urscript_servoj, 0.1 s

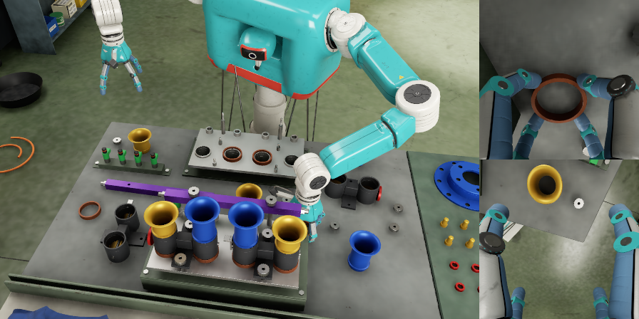R joints 97 67 -84 106 -75 84 -33, 450 -248 220, 1 0 -100, 2 -100 0, 126, tips 0 -73 123, 72 0 123, 0 72 123, -72 0 123. L joints 61 72 -77 94 -94 69 -86, 455 402 13, -1 0 -100, -53 -85 1, 54, tips 0 34 122, 34 0 122, 0 -34 123, -34 0 123. Torso joints 432. Base. Camera 1107 670 916, -58 -43 -69, -59 80 0
servoj([1.6890, 1.1641, -1.4697, 1.8547, -1.3146, 1.4609, -0.5750]) # right
rq_move(0) # right
set_thumb([0.000, -0.073, 0.123]) # right
set_index([0.072, 0.000, 0.123]) # right
set_middle([0.000, 0.072, 0.123]) # right
set_ring([-0.072, 0.000, 0.123]) # right
servoj([1.0577, 1.2550, -1.3401, 1.6473, -1.6400, 1.2034, -1.5086]) # left
rq_move(145) # left
set_thumb([0.000, 0.034, 0.122]) # left
set_index([0.034, 0.000, 0.122]) # left
set_middle([0.000, -0.034, 0.123]) # left
set_ring([-0.034, 0.000, 0.123]) # left
set_torso([0.432])
set_base([0.000, 0.000, 0.0000])

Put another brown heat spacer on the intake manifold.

rq_move(180) # left
set_thumb([0.000, 0.011, 0.114]) # left
set_index([0.002, 0.000, 0.108]) # left
set_middle([0.000, -0.002, 0.108]) # left
set_ring([-0.002, 0.000, 0.108]) # left
set_base([0.000, 0.000, 0.0004])
